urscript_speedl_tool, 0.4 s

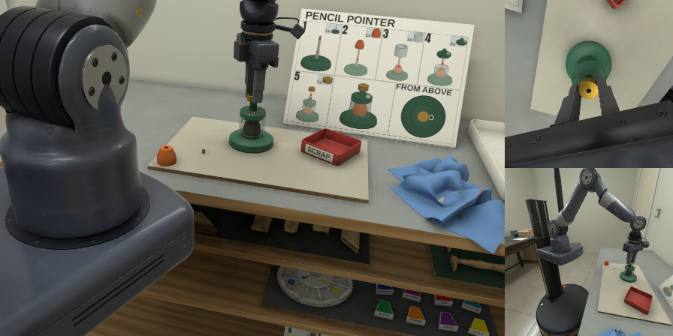R 21 324 938, 0 100 0, 42 0 -91, 26. Base. Camera 451, 3 47 88, 100 -5 0

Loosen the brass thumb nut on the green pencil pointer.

speedl(in_tool([-0.001, -0.002, 0.000, 0.00, 0.00, -1.06]), a=5)
rq_move(254)
set_base([0.000, 0.000, 0.000])
